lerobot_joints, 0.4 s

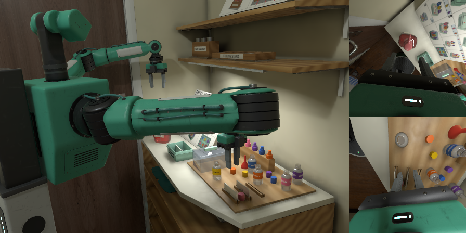R joints 106 68 -116 115 -89 78 144, 501 -370 904, 0 0 -100, 99 -14 0, 30. L joints 114 34 -103 71 109 -96 -124, 698 251 1129, 1 -1 -100, 33 -94 1, 64. Torso joints 596. Base. Camera -316 -936 1347, 67 70 -25, 71 -70 -6
{"right_j1.pos": 105.8, "right_j2.pos": 68.3, "right_j3.pos": -115.5, "right_j4.pos": 115.5, "right_j5.pos": -89.5, "right_j6.pos": 77.7, "right_j7.pos": 144.0, "right_grip.pos": 27, "left_j1.pos": 114.0, "left_j2.pos": 33.8, "left_j3.pos": -103.4, "left_j4.pos": 71.5, "left_j5.pos": 108.6, "left_j6.pos": -95.9, "left_j7.pos": -124.1, "left_grip.pos": 58, "t1.pos": 595.7, "forward.pos": 0.0, "left.pos": 0.0, "turn_left.pos": 0.0}

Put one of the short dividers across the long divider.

{"right_j1.pos": 105.0, "right_j2.pos": 73.6, "right_j3.pos": -115.5, "right_j4.pos": 114.6, "right_j5.pos": -90.8, "right_j6.pos": 78.4, "right_j7.pos": 156.0, "right_grip.pos": 27, "left_j1.pos": 113.9, "left_j2.pos": 33.7, "left_j3.pos": -103.4, "left_j4.pos": 71.3, "left_j5.pos": 108.6, "left_j6.pos": -95.9, "left_j7.pos": -124.2, "left_grip.pos": 58, "t1.pos": 595.7, "forward.pos": 0.0, "left.pos": 0.0, "turn_left.pos": 0.0}
